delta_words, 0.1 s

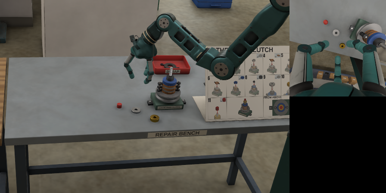R 75 922 1631, 1 100 0, 100 -1 1, 54, tips 0 -35 152, 31 18 152, -30 17 152. Base. Camera 1087, 5 53 85, 100 -9 0

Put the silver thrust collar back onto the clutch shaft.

R left 3 down 53 near 2 ccw 3 close 1t500501500i499500500m501500500 B500500500
